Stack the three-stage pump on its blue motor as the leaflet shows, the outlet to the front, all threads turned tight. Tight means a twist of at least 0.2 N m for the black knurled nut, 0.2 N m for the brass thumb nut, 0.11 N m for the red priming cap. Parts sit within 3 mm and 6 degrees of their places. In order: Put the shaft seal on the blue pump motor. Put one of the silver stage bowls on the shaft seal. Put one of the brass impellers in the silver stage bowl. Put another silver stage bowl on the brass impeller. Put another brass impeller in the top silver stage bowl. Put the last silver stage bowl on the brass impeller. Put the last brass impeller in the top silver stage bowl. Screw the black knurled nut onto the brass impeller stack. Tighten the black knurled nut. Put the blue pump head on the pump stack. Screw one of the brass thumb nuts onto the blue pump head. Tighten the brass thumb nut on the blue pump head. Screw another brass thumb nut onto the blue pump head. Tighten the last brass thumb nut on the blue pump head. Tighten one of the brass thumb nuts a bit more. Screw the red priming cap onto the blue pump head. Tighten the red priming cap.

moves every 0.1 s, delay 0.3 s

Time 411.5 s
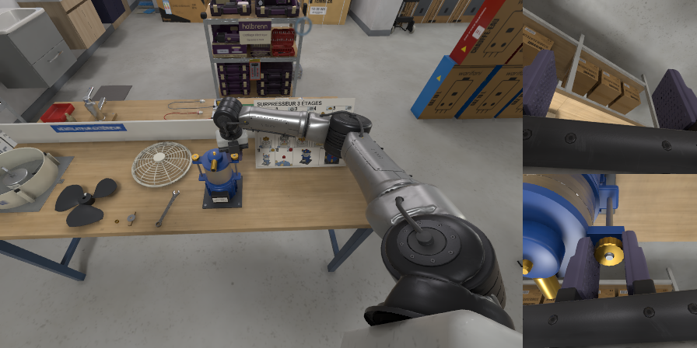C552 R479643381500600500600500509025e558597358 L387554237500600503588499548094e420521163 E438552

R501500500500533500500
R501500500500533500500
R502500500500531499500
R502500500500521499500
hold
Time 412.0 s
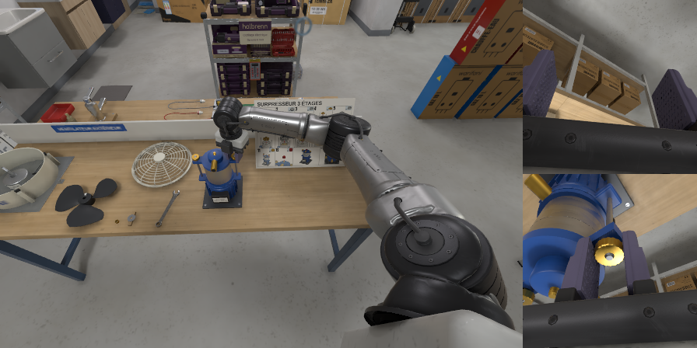C552 R479643381500600499587500451026e558598358 L387554237500600503588499548094e420521163 E438552

hold
hold
R502500499500515499500
R502500499500529499500
R502500499500535500500
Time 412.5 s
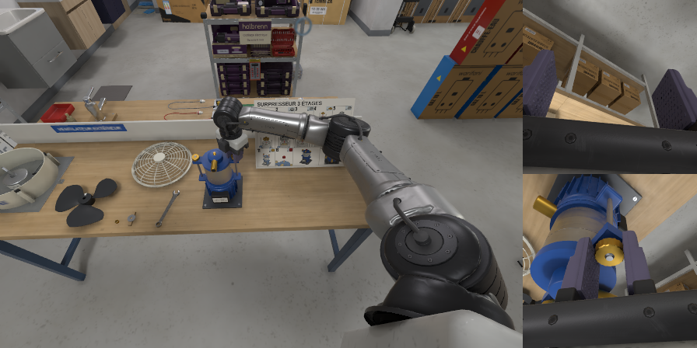C552 R479643381500600500577500436026e558599358 L387554237500600503588499548094e420521163 E438552

R502501499500533500500
R501501499499522499500
R501501499499509499500
hold
hold
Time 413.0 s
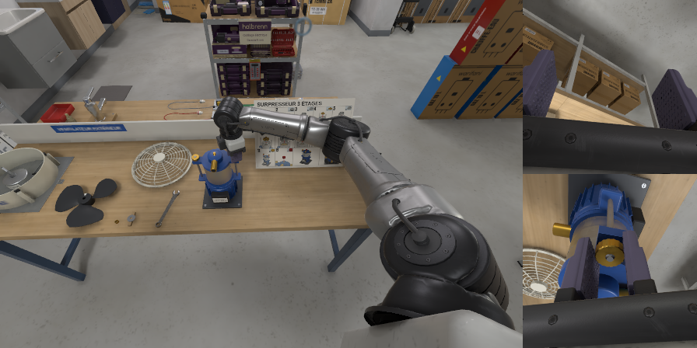C552 R479643381500600500536500407026e557600357 L387554237500600503588499548094e420521162 E438552

R501501499500500500510
R500501498500500500508
hold
R500500499
R500499501500495500500
R500499501500487500500
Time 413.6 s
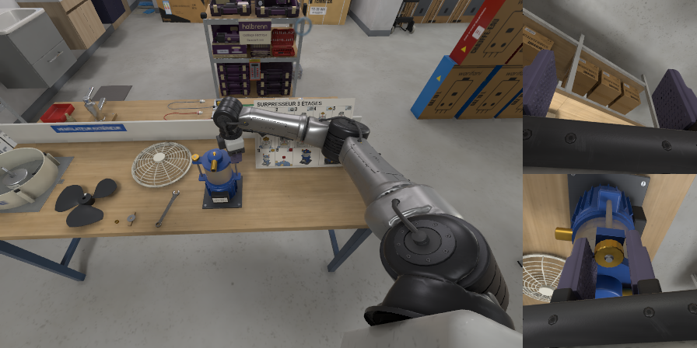C552 R479643381500600500535499406036e557600357 L387554237500600503588499548094e420521162 E438552

R500500500500483500500
R500500500500483500500
R500500500500488500466
hold
R501500499500498500500
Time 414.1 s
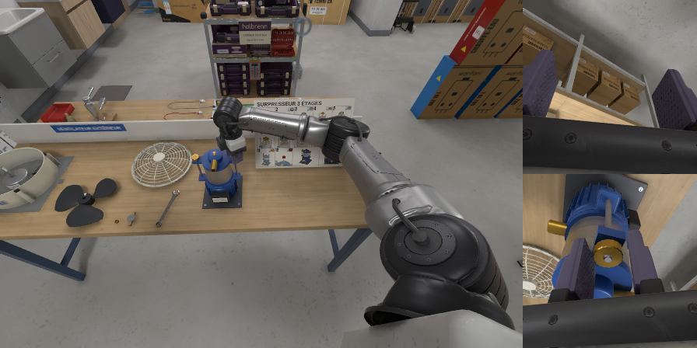C552 R479643381501600500554499416034e557600357 L387554237500600503588499548094e420521163 E438552

hold
hold
hold
R501500499500515500500
R501500498500529500500
R501500499500536500500
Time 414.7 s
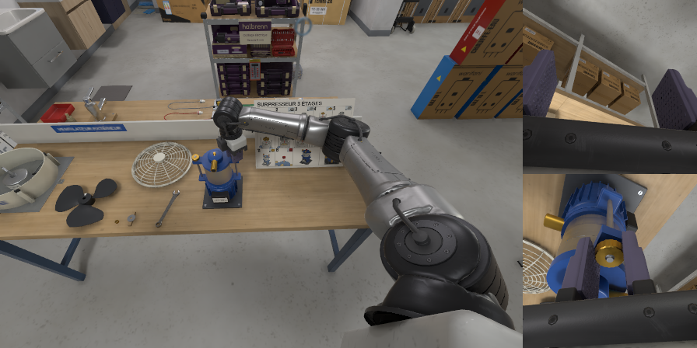C552 R479643381500600500559500419025e557600357 L387554237500600503588499548094e420521162 E438552

R501500499499535499500
R501500499499523499500
hold
R500500499500502500500
hold
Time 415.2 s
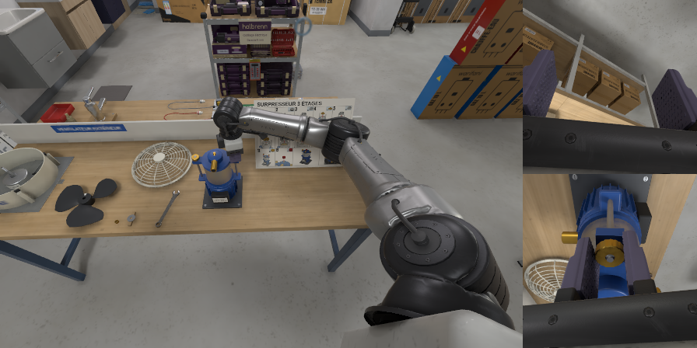C552 R479643381500600500514500401026e557601357 L387554237500600503588499548094e420521162 E438552

R500500499500501500510
R500500499500501500509
hold
hold
hold
hold
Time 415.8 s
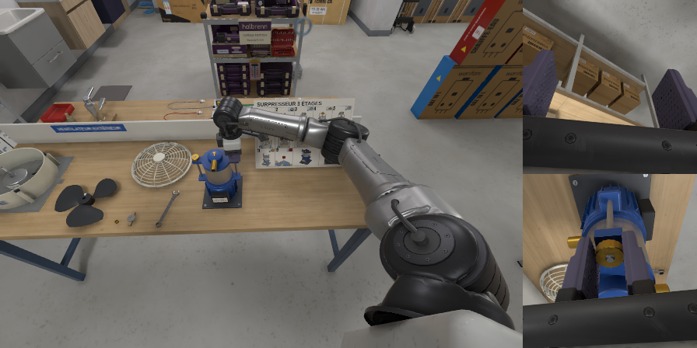C552 R479643381501600500511500401031e557601357 L387554237500600503588499548094e420521162 E438552

hold
hold
R504491499500498500500
R510482499500494500500
R524484498500486500500
R537494496500478500508
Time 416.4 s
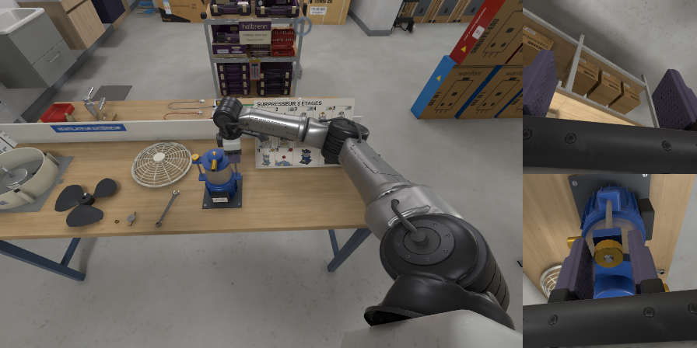C552 R480642381501600500511500401034e558600357 L387554237500600503588499548094e420521163 E438552

R546504495500474500500
R547510495500472500500
R546515495499472500500
R546517494499472500500
R547519494500472500500
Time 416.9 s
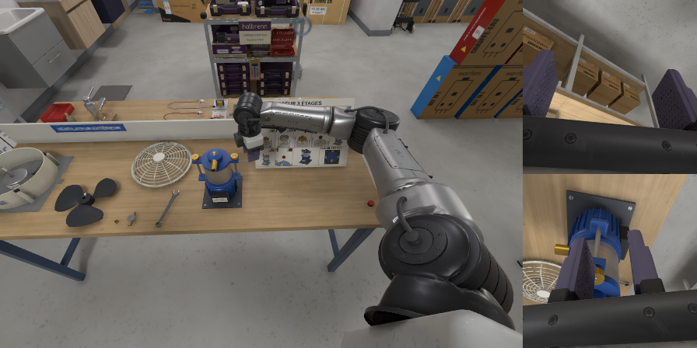C552 R499640379500600501549500413042e578590358 L387554237500600503588499548094e420521162 E438552

R547519495500472500500
R546519495500472500500
R546519495500472500500
R547520495499473500500
R547520495499473500500
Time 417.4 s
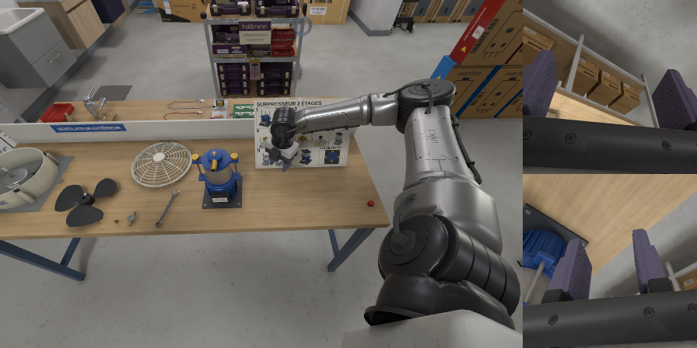C552 R524650376500600501586500449042e595569354 L387554237500600503588499548094e420521162 E438552

R546520494500472500500
R546520494500472500500
R547519495500472500500
R547519495500472500500
R546520495500472500500
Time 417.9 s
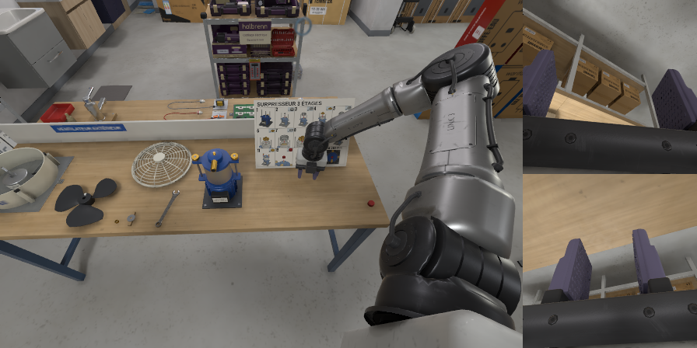C552 R549661373500600500600500498042e599554351 L387554237500600503588499548094e420521162 E438552

R546520495500472500500
R547520495500472500500
R547519494500472500500
R546520494500472500500
R546520495500472500500
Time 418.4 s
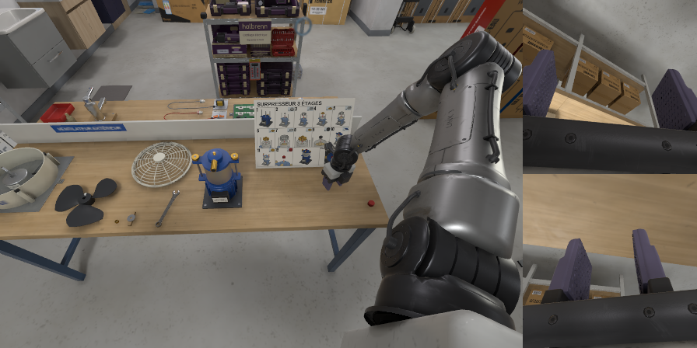C552 R574672370499600500588501548042e599550350 L387554237500600503588499548094e420521163 E438552

R544519495500473500500
R541517495501474500500
R538516496501476500500
R536516496500478499500
R533514496500480499500
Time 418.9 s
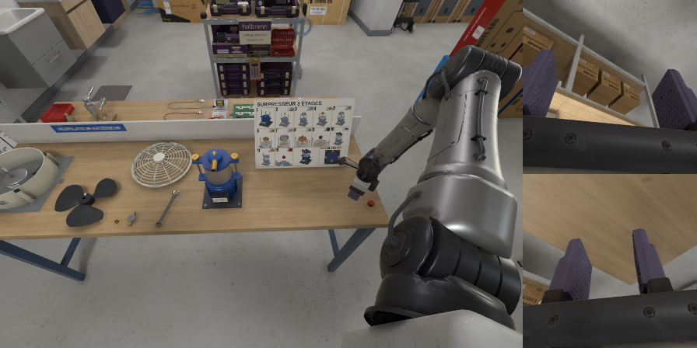C552 R598682367499600500554500584042e603556349 L387554237500600503588499548094e420521162 E438552

R527511497500483500500
R519507498500488500500
R510504499
R503501499
hold
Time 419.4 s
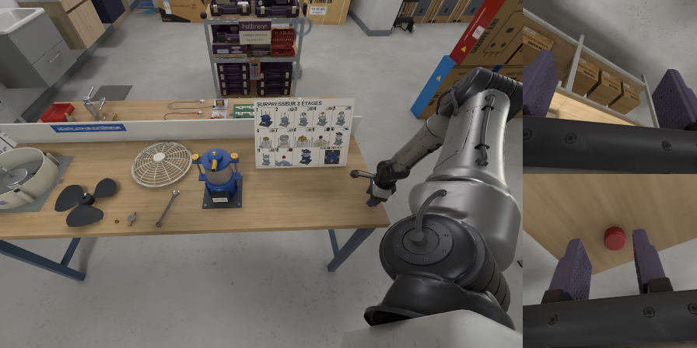C552 R613688365499600500524500597042e611563345 L387554237500600503588499548094e420521163 E438552

hold
R502510500
R503520500499499500500
R501521500e489520508
R500515501e484513510
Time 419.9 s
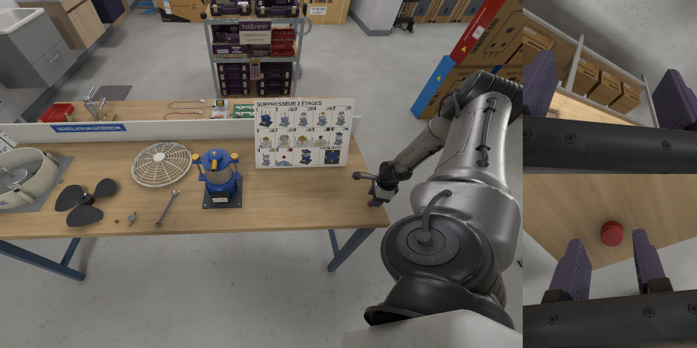C552 R615690365500600500523500597042e611565345 L387554237500600503588499548094e420521163 E438552

R501508501
R501502501
hold
R501500500501500499460
R500500500501500500460
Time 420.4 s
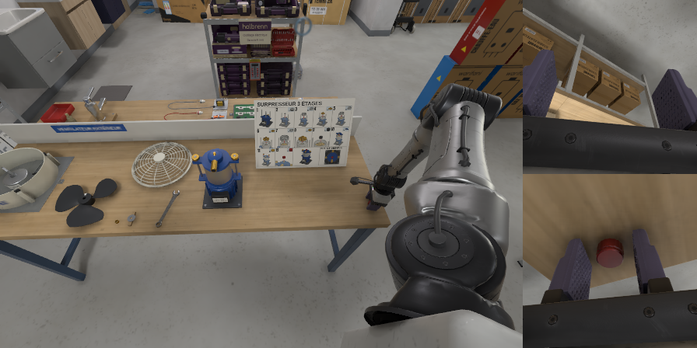C552 R615697366500600499522501597042e607571348 L387554237500600503588499548094e420521163 E438552

R499500500500500500460
hold
hold
hold
hold
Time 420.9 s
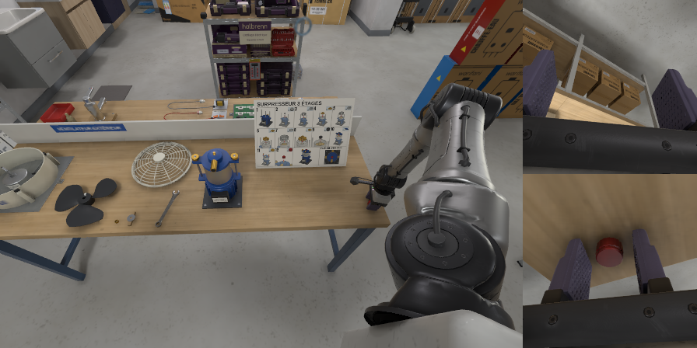C552 R615697366500600500522500597042e607571348 L387554237500600503588499548094e420521163 E438552

R500500499500500500461
hold
hold
hold
hold
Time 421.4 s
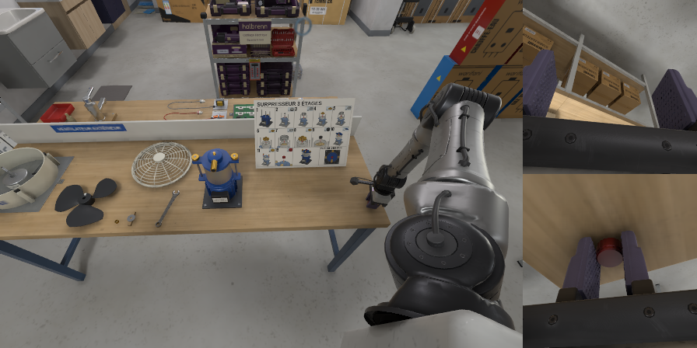C552 R615697365500600500522500597023e607571348 L387554237500600503588499548094e420521163 E438552

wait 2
R496493496500495500500
R491486492500490500500
R487483493500488500500
R482484495499488500500
R480484496500488500500e493481503
R478484497500486501500e492481503
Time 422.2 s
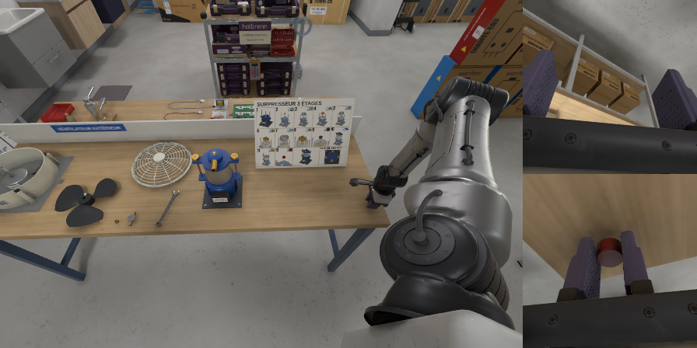C552 R612692363500600500511500599023e607566348 L387554237500600503588499548094e420521163 E438552

R475483499500485501500e487482506
R474483500500485500500e485481506
R469482501500483500500
R462479502500479500500
R457477504500477500500
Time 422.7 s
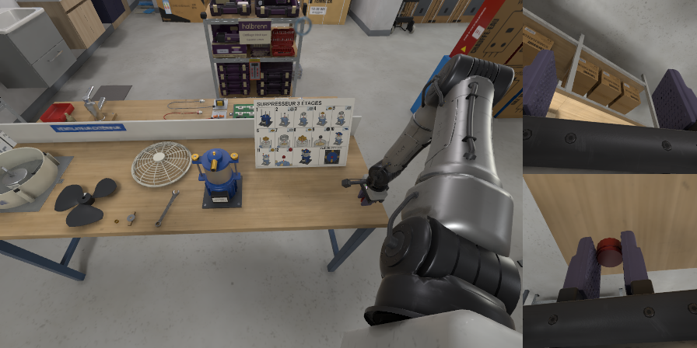C552 R600683362500600500485500599023e600556351 L387554237500600503588499548094e420521163 E438552

R455477506500476500500
R454477506499476500500
R454477506499476500500
R454477507500476501500
R454477507500476501500
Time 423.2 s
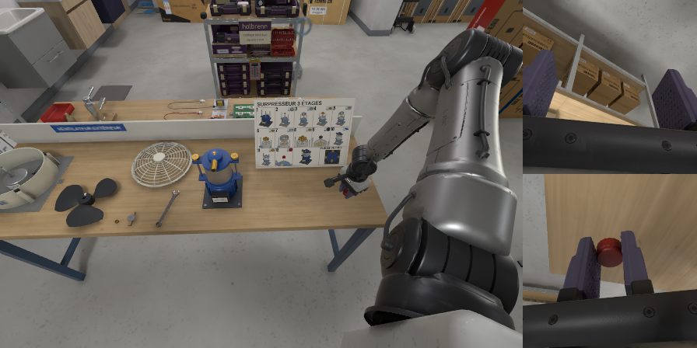C552 R577671364501600500446500584023e598547350 L387554237500600503588499548094e420521163 E438552

R454477507500476500500
R453477507500476500500
R453477507500476500500
R454478507500476500500
R454477507500476500500
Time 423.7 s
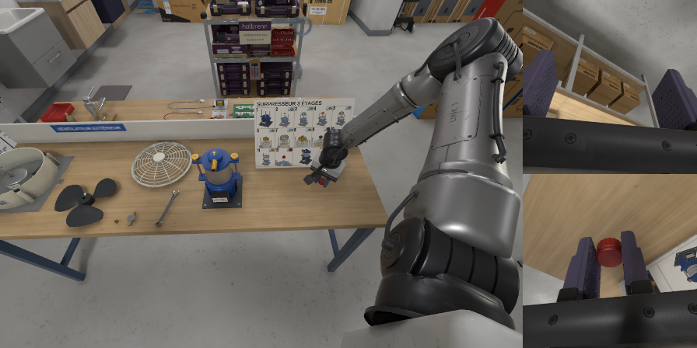C552 R552658368500600500415500552023e596546351 L387554237500600503588499548094e420521163 E438552

R454477507500476501500
R454477507500476501500
R454478507500476500500
R453478507500476500500
R453479507500477500500e480570505
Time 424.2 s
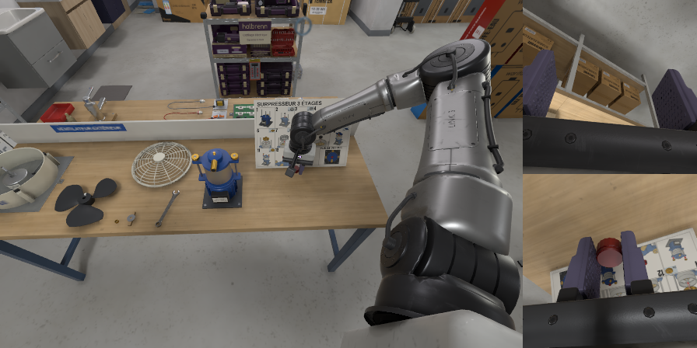C552 R527646372500600500400500509023e595558354 L387554237500600503588499548094e420521163 E438552

R454481507500477500500e466563505
R452483507500476500500e456554504
R452485507501476500500
R451486506501476500500
R451489506501476500500
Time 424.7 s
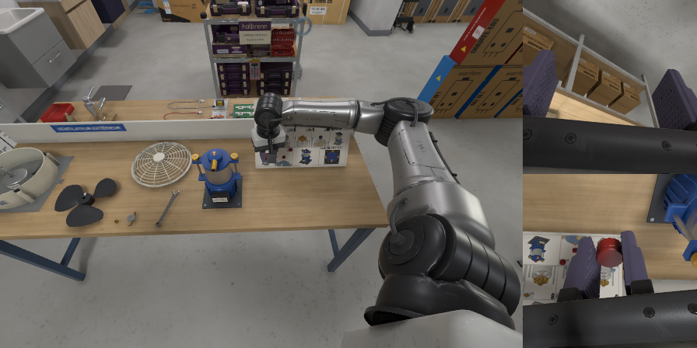C552 R503635376500600499406500466023e582590356 L387554237500600503588499548094e420521163 E438552

R451492506500476500500e448505503
R452495506500476500500e451495503
R453497506501477501500e454492501
R459501504501481501500e460493499
R469503503500486500500e472492498
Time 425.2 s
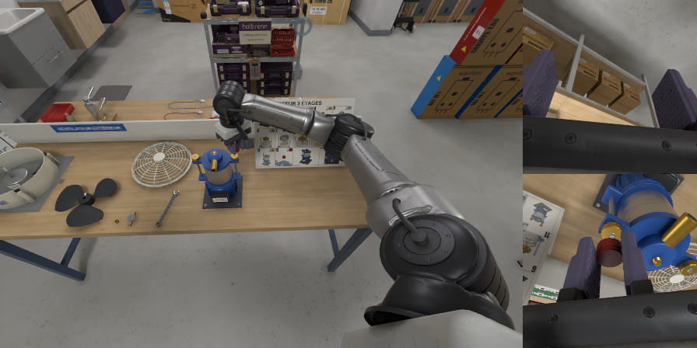C552 R477629379501600499430500428023e554598358 L387554237500600503588499548094e420521163 E438552

R481503502500491500500e482493499
Re494496500
hold
hold
hold
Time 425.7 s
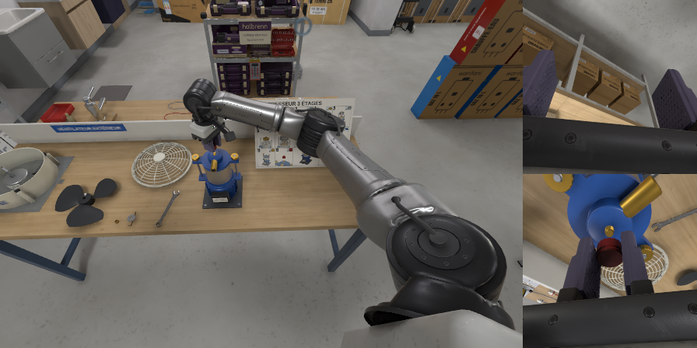C552 R462630380500600499449500414023e540594357 L387554237500600503588499548094e420521163 E438552

R500509501
R500517501
R500517500
R500512500
R500507500
